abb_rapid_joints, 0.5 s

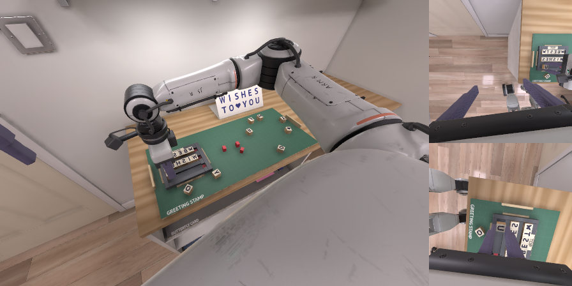R joints 95 25 -99 102 -87 82 -5, 429 -72 71, 0 0 -100, 99 -15 0, 25. L joints 124 40 -98 94 -63 102 -125, 440 199 297, 0 0 -100, 0 -100 0, 128. Torso joints 322. Base. Camera 135 -46 490, 55 -39 -74, -58 -82 0
T_ROB_R: MoveAbsJ [95.4,25.5,-99.5,102.1,-86.7,81.8,-5.4], vmax, fine, tool0;
T_ROB_R: g_MoveTo 25.2;
T_ROB_L: MoveAbsJ [123.7,40.5,-97.6,94.1,-63.3,102.5,-125.1], vmax, fine, tool0;
T_ROB_L: g_MoveTo 128.0;
Set_torso [321.9];
Set_base [0.0,0.0,0.0];

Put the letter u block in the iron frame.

T_ROB_R: MoveAbsJ [93.1,24.8,-100.9,101.5,-89.1,79.9,-4.9], vmax, fine, tool0;
T_ROB_R: g_MoveTo 21.2;
